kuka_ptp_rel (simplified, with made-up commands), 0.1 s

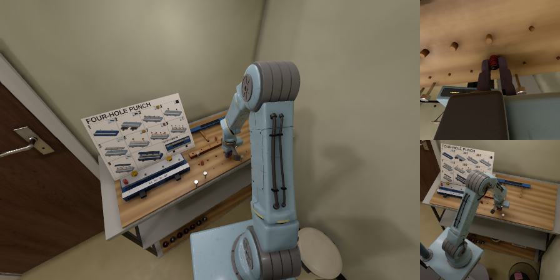R joints 5 31 3 121 -12 34 -28, 488 -21 34, -1 0 -100, 34 -94 0, 14. Torso joints 472. Head -12 45. Camera 20 168 642, 69 -14 -71, -20 -98 0

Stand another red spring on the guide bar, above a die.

PTP_REL {A1 -0.34, A2 -1.39, A3 0.12, A4 -0.39, A5 -0.40, A6 2.10, A7 -0.28}
GRIP(0.0)
